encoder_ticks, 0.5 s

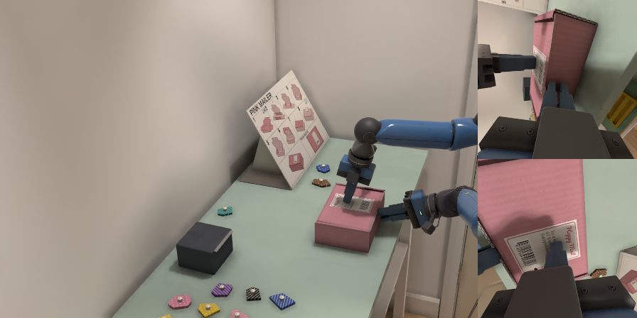R joints -38 27 67 -4 -82 -73, 530 122 83, 21 8 -98, 91 36 22, 0. L joints -52 -13 87 -72 -70 10, 425 94 53, 86 34 -37, -35 -14 -93, 9. Torso joints 738. Base. Camera -292 1345 964, 64 -62 -45, -71 -70 -6
1611,2352,2815,2006,1117,1217,0,1452,1902,3035,1229,1256,2161,9,738,0,0,2048

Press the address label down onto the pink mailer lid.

1590,2245,2968,2004,1059,1233,0,1458,1903,3035,1229,1261,2158,9,738,0,0,2048
